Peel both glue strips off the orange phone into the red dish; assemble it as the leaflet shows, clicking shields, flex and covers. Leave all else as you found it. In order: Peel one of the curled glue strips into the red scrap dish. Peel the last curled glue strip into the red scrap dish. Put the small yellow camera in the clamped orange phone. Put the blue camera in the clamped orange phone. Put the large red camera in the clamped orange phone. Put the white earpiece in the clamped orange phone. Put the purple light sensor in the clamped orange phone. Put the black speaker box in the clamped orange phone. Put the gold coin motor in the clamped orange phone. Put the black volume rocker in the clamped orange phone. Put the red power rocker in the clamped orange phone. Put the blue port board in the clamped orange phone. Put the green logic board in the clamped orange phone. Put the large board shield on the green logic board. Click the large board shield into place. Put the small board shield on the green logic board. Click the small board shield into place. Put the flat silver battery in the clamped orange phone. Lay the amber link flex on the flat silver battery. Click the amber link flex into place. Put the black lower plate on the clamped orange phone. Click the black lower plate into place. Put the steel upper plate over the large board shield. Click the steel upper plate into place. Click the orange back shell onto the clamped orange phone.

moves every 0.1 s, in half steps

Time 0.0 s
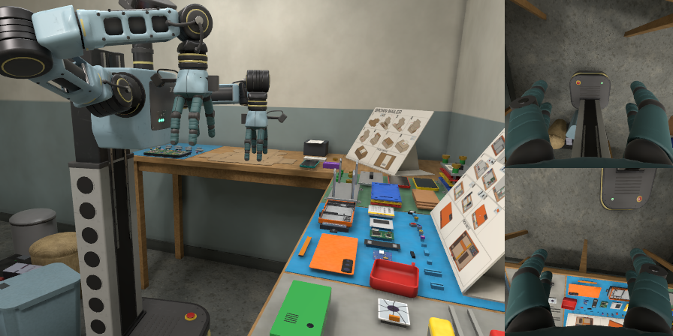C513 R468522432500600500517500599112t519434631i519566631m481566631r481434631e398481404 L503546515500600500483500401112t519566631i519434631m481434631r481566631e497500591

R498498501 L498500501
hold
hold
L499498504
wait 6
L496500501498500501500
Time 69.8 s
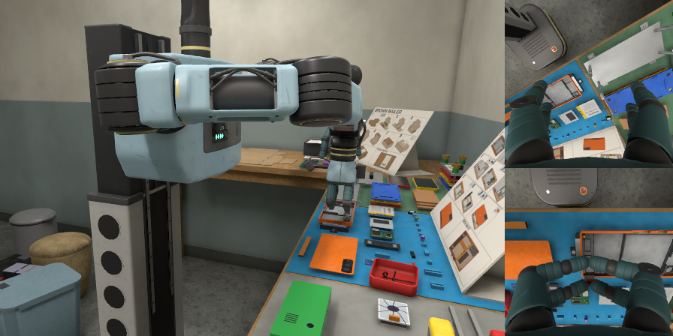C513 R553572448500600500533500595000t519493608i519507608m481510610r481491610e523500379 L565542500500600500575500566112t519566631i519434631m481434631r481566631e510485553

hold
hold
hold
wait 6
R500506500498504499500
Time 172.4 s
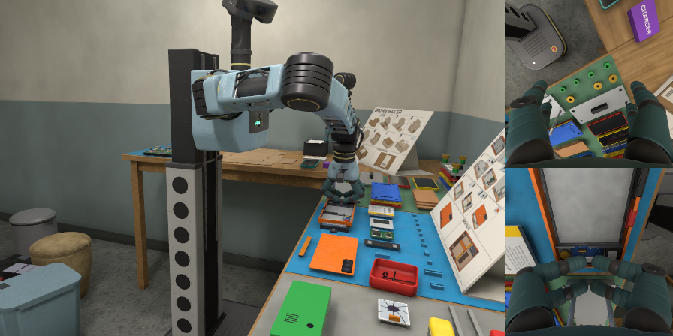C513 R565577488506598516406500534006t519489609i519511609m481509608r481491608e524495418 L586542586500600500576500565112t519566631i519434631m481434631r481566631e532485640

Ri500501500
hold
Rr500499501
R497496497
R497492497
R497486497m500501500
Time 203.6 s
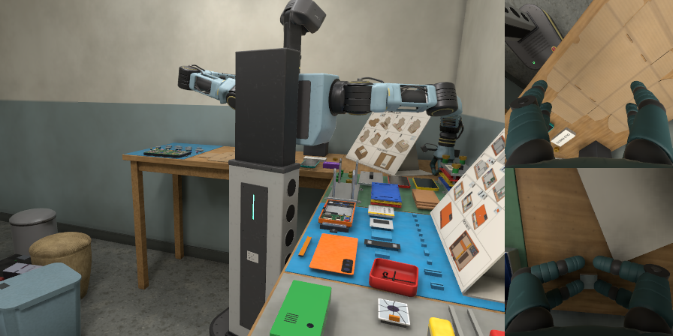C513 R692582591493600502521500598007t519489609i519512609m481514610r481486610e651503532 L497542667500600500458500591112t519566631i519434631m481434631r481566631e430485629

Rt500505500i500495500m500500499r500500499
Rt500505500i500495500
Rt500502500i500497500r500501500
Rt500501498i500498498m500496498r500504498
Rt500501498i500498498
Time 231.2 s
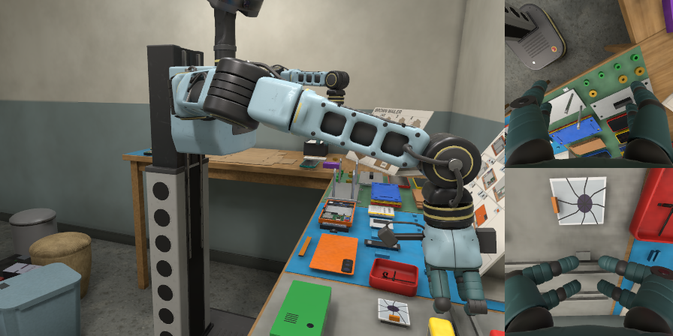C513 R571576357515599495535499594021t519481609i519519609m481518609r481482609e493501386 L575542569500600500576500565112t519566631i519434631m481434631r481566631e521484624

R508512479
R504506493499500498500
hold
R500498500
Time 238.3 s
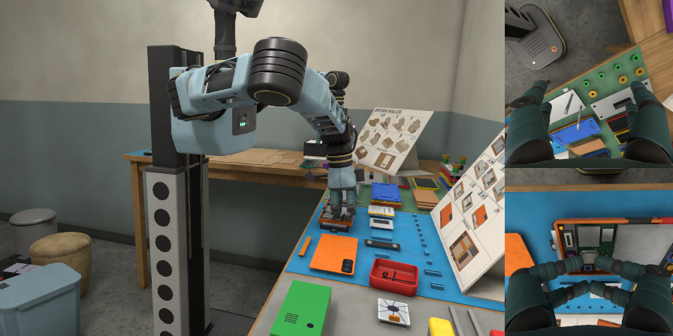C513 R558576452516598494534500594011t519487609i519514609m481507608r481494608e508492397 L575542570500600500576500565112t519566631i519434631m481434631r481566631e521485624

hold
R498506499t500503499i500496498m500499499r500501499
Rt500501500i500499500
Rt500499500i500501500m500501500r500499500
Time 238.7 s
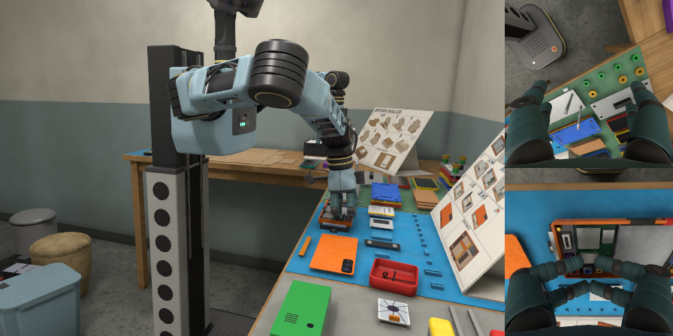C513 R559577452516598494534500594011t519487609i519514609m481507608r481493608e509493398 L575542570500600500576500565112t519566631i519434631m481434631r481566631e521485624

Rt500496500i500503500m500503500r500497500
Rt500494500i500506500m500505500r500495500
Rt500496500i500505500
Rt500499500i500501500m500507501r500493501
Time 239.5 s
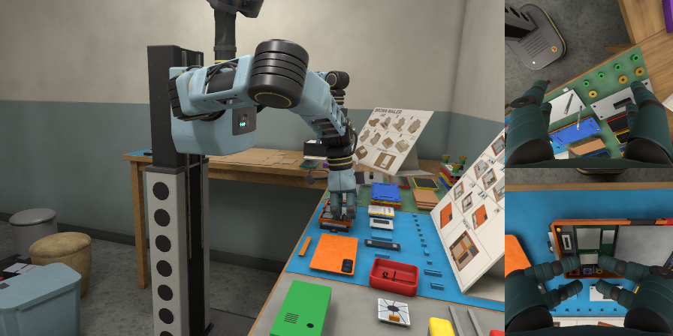C513 R559577452516598494534500594019t519483609i519518609m481516609r481484609e509493398 L575542570500600500576500565112t519566631i519434631m481434631r481566631e521485624

R496486499m500501500
R494482498
R494482500
R496482501e498484501
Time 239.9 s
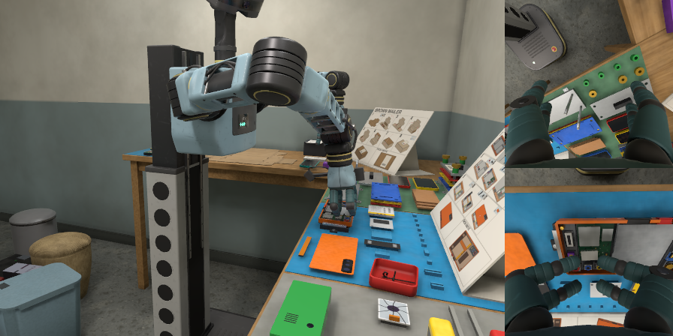C513 R558574452516598494534500594019t519483609i519518609m481517609r481483609e508492397 L575542570500600500576500565112t519566631i519434631m481434631r481566631e521485624

Re499488502
R498492499
hold
hold
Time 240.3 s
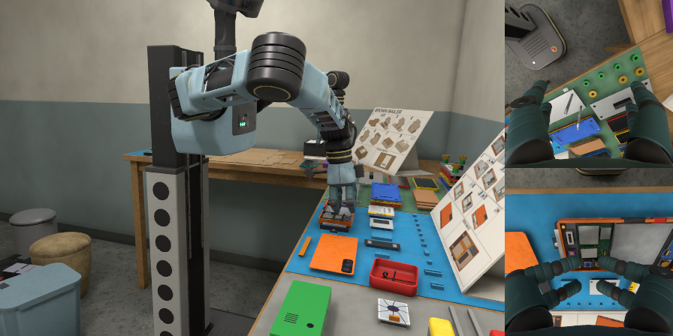C513 R558573452516598494534500594019t519483609i519518609m481517609r481483609e508490397 L575542570500600500576500565112t519566631i519434631m481434631r481566631e521485624

hold
R498504499t500505500i500495500m500495500r500505500
R501508498
R502512499t500505500i500495500m500495500r500505500
R503512497t500505500i500495500m500495500r500505500
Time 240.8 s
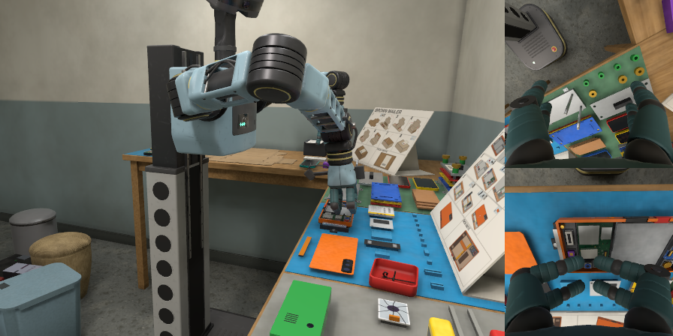C513 R558574452516598494534500594009t519488609i519513609m481512609r481488609e508491397 L575542570500600500576500565112t519566631i519434631m481434631r481566631e521485624

R501512498t500505500i500495500m500495500r500505500
R501510498t500505500i500495500m500495500r500505500
R501510498t500505500i500495500m500495500r500505500
R502510499t500502500i500497500m500497500r500503500
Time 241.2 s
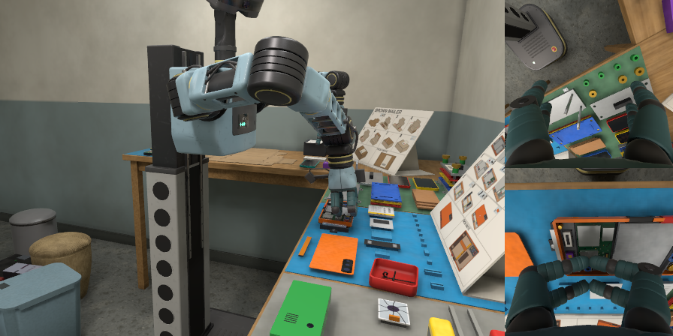C513 R559576452516599494534500594000t519494610i519508610m481507609r481493609e509492398 L575542570500600500576500565112t519566631i519434631m481434631r481566631e521485624

R501512498t500502498i500497498m500497498r500503498
R501516498t500502498i500497498m500497498r500503498
R499520498t500503498i500495497m500495497r500504497
R499522498i500496498
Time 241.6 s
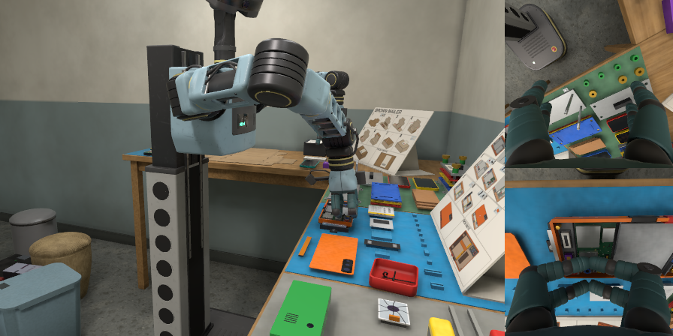C513 R559577452516599494534500594000t519495607i519506607m481506609r481494609e509493398 L575542570500600500576500565112t519566631i519434631m481434631r481566631e521485624

R499524498
R499526498
R499526498
R499528498
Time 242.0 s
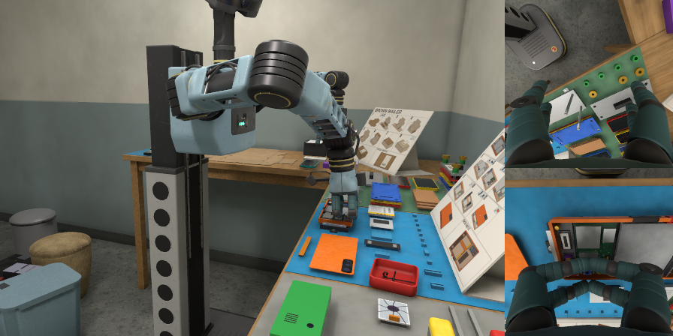C513 R559578452515599495533500594000t519495605i519506605m481506609r481494609e509493398 L575542570500600500576500565112t519566631i519434631m481434631r481566631e521485624

hold
hold
hold
R497508497
R498494499
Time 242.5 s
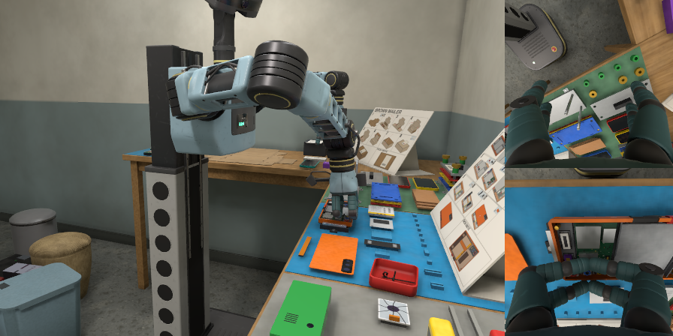C513 R559578452515599495533500594000t519495605i519507605m481506609r481494609e509494398 L575542570500600500576500565112t519566631i519434631m481434631r481566631e521485624

R505484504
R515478512499500498500
R532474525499500502500
R551470541502500507500
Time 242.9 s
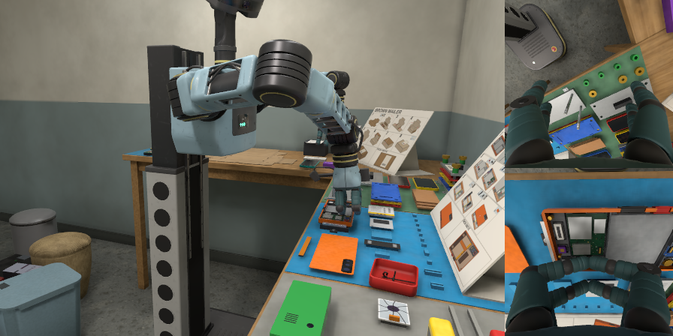C513 R562575454514599494533500594000t519495608i519507608m481506609r481494609e511493399 L575542569500600500576500565112t519566631i519434631m481434631r481566631e521485624

R572470557503500511500e559498566
R588470565505500514500e565506580
R591470568506500514500e565512588
R586472565507500512500e560516591
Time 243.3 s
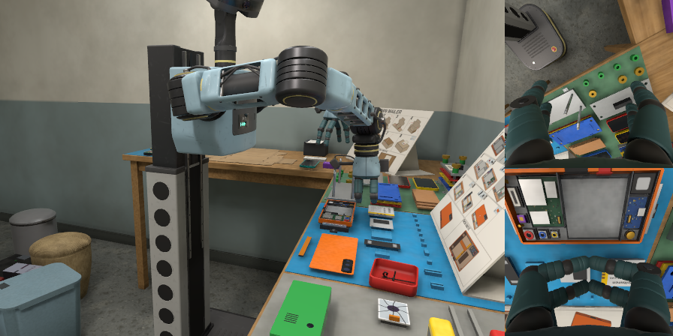C513 R576570464506600497534501594000t519495608i519507608m481506609r481494609e520493411 L575542570500600500576500565112t519566631i519434631m481434631r481566631e521485624

R574476557506500510500
R562480548506500510500t500501500i500498499m500498499r500502499
R550484536
R538488527503500505500t500501499m500499498
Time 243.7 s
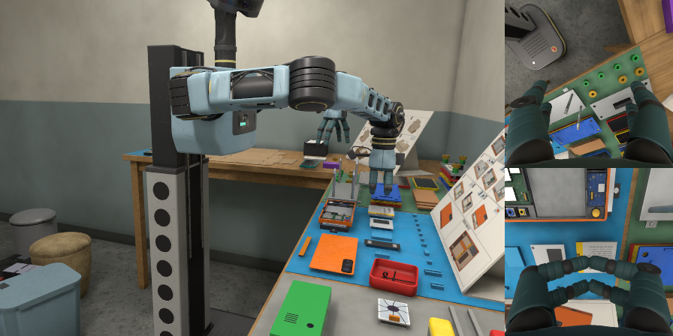C513 R586567472500600499534501594000t519494609i519507609m481506609r481493609e527496424 L575542570500600500576500565112t519566631i519434631m481434631r481566631e521485624

R522492516
R510496509r500502498
Rt500501499
Ri500498498
Rr500501499
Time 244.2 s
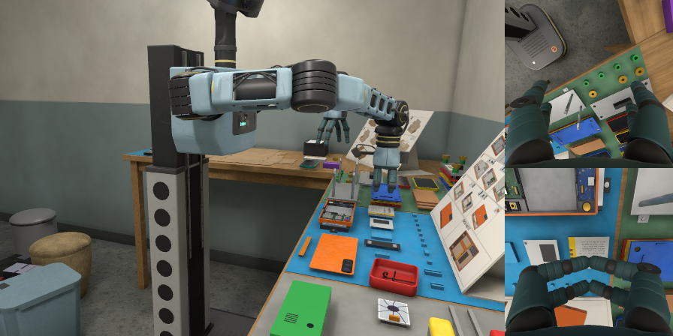C513 R588567474500600500534501594000t519494609i519507609m481507609r481494608e529497428 L575542570500600500576500565112t519566631i519434631m481434631r481566631e521485624

Rt500501499i500499499
Rt500499502i500501502m500500502r500499502
Rt500487514i500512514m500512514r500488514
Rt500465523i500535523m500535523r500465523
Rt500450519i500551520m500552520r500448520
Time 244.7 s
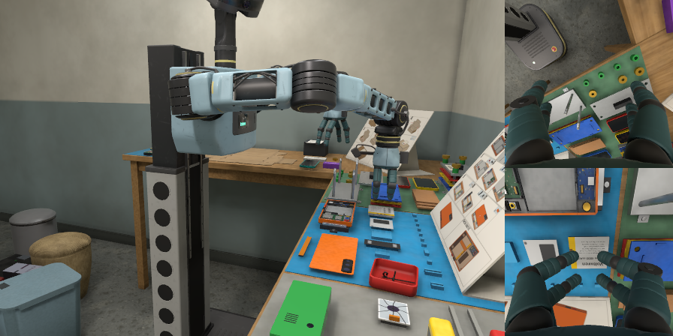C513 R588567474500600499534501594041t519470629i519527628m481526627r481474627e529497428 L575542570500600500576500565112t519566631i519434631m481434631r481566631e521485624

Rt500456507i500547509m500547509r500453509
Ri500529500
Rt500489498i500514497m500514497r500486497
hold
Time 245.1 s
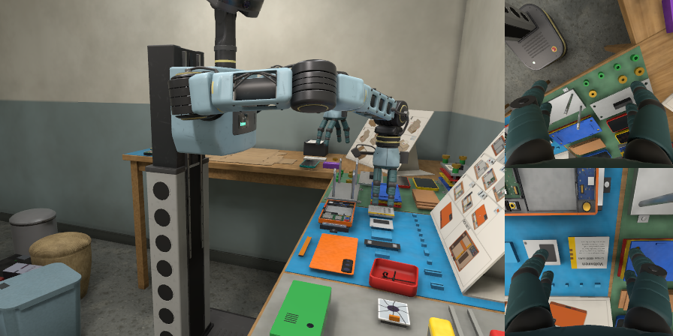C513 R588567474500600499534501594112t519436631i519564632m481564632r481436632e529497428 L575542570500600500576500565112t519566631i519434631m481434631r481566631e521485624

hold
Rt500512500i500488500m500489500r500512500
R496500499t500512500m500488500
R496502499t500511500i500489500m500489500r500512500
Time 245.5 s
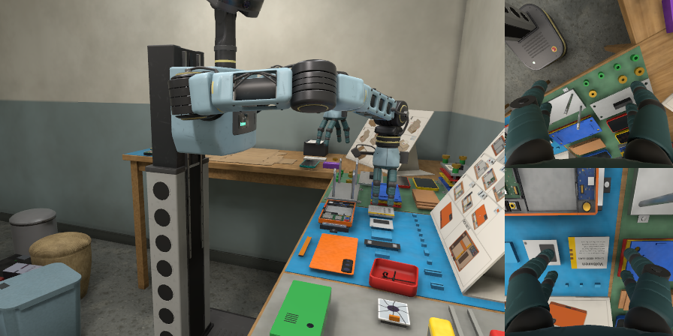C513 R588567474500600499534501594094t519445631i519555632m481556631r481445631e529497428 L575542570500600500576500565112t519566631i519434631m481434631r481566631e521485624

Rt500511499i500490499m500489499r500511499
R499502498t500511500i500489500m500489500r500511500
R499502498t500511500i500489500m500489500r500512500
R498502499t500505500i500489500m500489500r500510500
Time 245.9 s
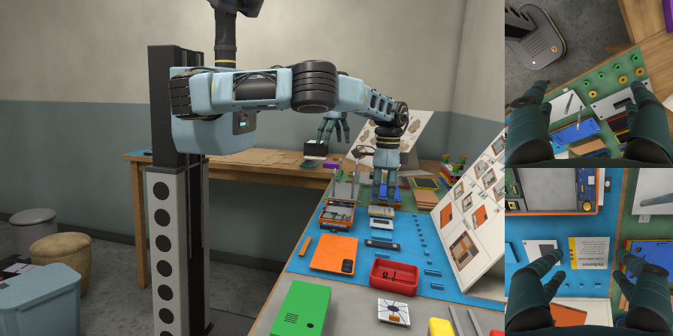C513 R588567474500600499534501594069t519458631i519543631m481543631r481458631e529497428 L575542570500600500576500565112t519566631i519434631m481434631r481566631e521485624

R498502499t500505500i500496500m500495500r500505500
R498502499t500504500i500496500m500495500r500504500
R496502499i500496500m500496500r500504500
R496504499t500506499i500490499m500491499r500510499
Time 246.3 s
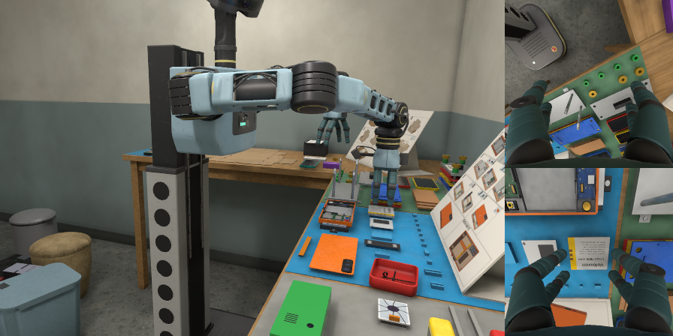C513 R588568474500600499534501594059t519462631i519538631m481537631r481463631e529497428 L575542570500600500576500565112t519566631i519434631m481434631r481566631e521485624

R496504499t500502500i500498500m500498500r500503500
R498506499t500499500i500501500m500501500r500498500
Rm500503500
R498506499
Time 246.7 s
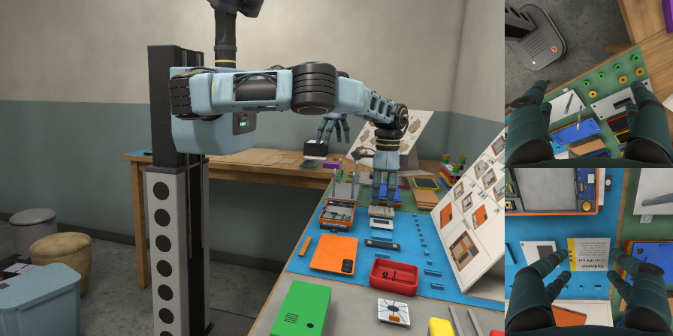C513 R588569474500600499534501594057t519463631i519536631m481536631r481464631e529498428 L575542570500600500576500565112t519566631i519434631m481434631r481566631e521485624

hold
R496504499
R497504497
R497506497
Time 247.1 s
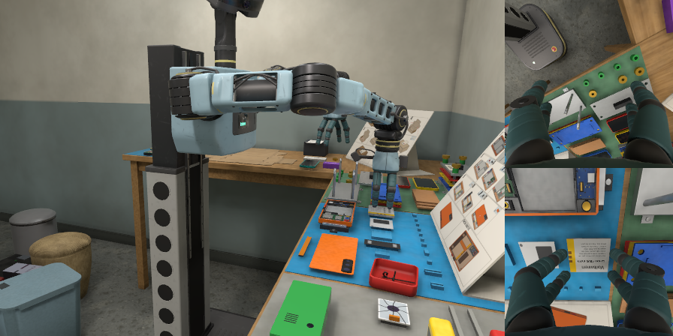C513 R588570474500600499534501594058t519463631i519537631m481537631r481463631e529498428 L575542570500600500576500565112t519566631i519434631m481434631r481566631e521485624

hold
R498504499
hold
hold
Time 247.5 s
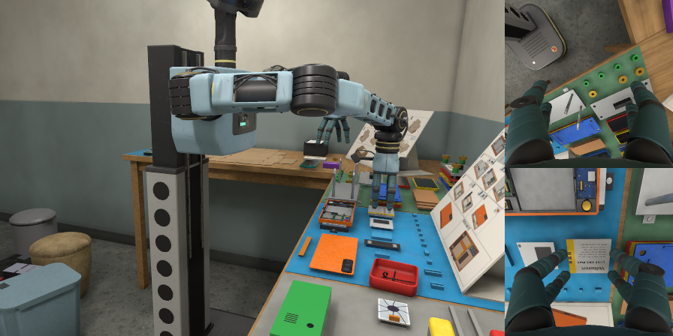C513 R588570474500600499534501594058t519463631i519537631m481537631r481463631e529499428 L575542570500600500576500565112t519566631i519434631m481434631r481566631e521485624

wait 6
R496506499502500499500
R497514497
R497522497
R497522497
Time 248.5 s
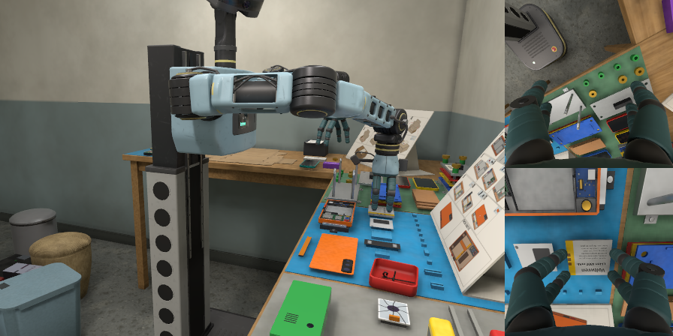C513 R588572474500600500534500594058t519463631i519537631m481537631r481463631e529500428 L575542570500600500576500565112t519566631i519434631m481434631r481566631e521485624

R498516499
hold
R498502499
hold
Rt500505500i500495500m500495500r500505500
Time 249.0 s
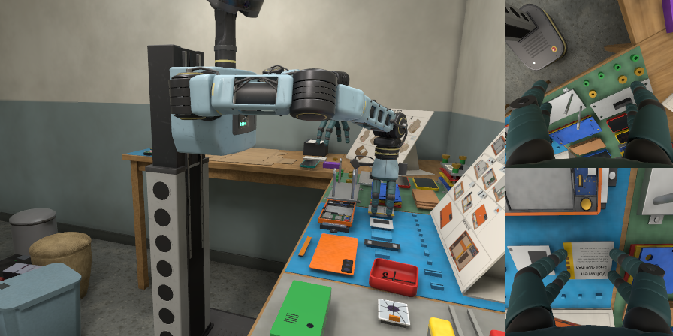C513 R588574474500600500534499594058t519463631i519537631m481537631r481463631e529501428 L575542570500600500576500565112t519566631i519434631m481434631r481566631e521485624

hold
Rt500505500i500495500m500495500r500505500
Rt500505500i500495500m500499500r500505500
Rt500501500i500499500m500499500r500501500
Rt500504499i500493499m500493499r500506499
Rt500506499i500490498m500490499r500509499
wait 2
R494488498
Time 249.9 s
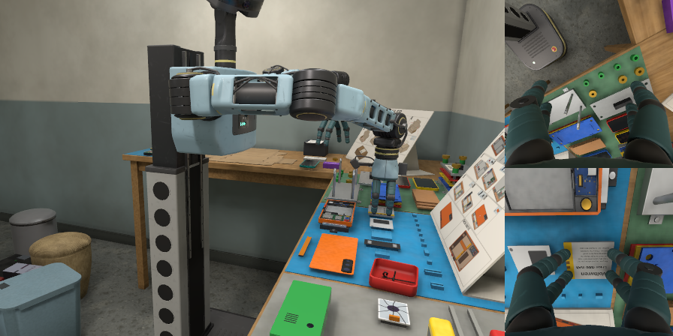C513 R588574474500600500534499594050t519467631i519533631m481533631r481467631e529501428 L575542570500600500576500565112t519566631i519434631m481434631r481566631e521485624

R488476499e499482496
R468462495e492470477
R446456492e481460457
R418460488
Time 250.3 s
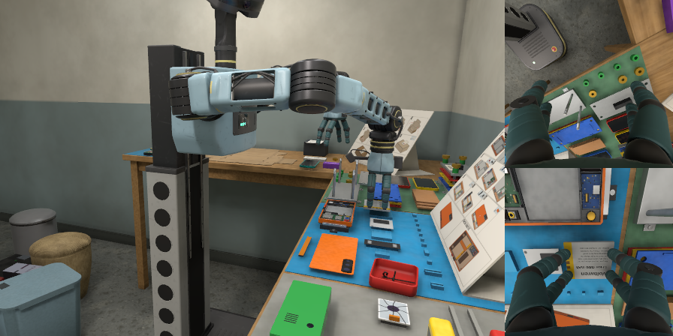C513 R584569473501600500534499594050t519467631i519533631m481533631r481467631e528497424 L575542570500600500576500565112t519566631i519434631m481434631r481566631e521485624

R398472487
R392486487
R396498486
R410504488e470484457
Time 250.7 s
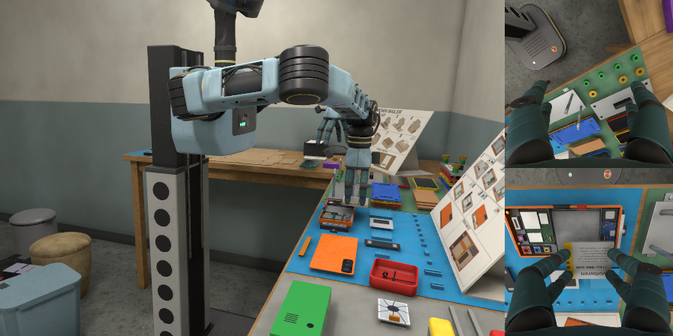C513 R569567471501600500534499594050t519467631i519533631m481533631r481467631e522492413 L575542570500600500576500565112t519566631i519434631m481434631r481566631e521485624

R426508490
R444510493
R462512496
R476510498
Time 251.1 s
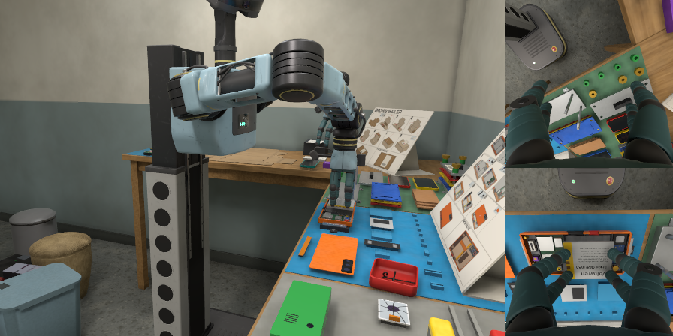C513 R559569470501600501534499594050t519467631i519533631m481533631r481467631e518491409 L575542570500600500576500565112t519566631i519434631m481434631r481566631e521485624

hold
hold
hold
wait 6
R498504499
